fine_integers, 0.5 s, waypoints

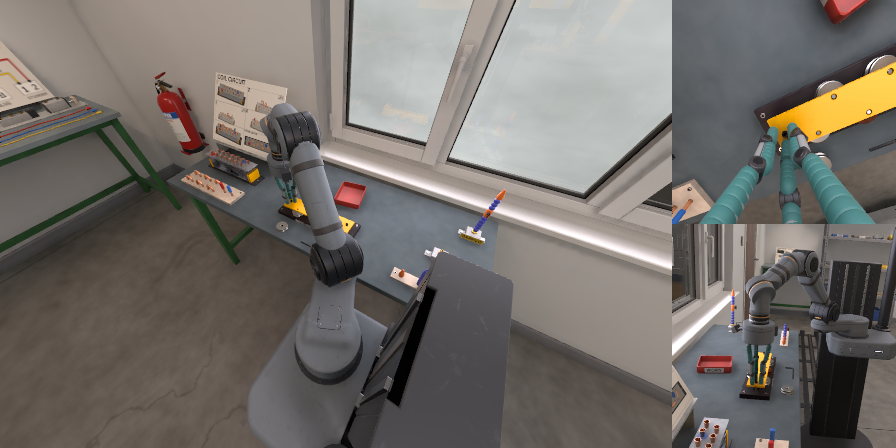R 480 -378 56, 1 -1 -100, -95 -31 0, 18. Base. Head -59 49. Camera -20 102 671, 34 -56 -75, -86 -51 0
48010,-37812,5583,25435,-18402,139,1846,0,0,0,-10311,8545

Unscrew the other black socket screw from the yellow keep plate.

47899,-37771,5532,17016,-26472,187,1847,-4,1,0,-10307,8545
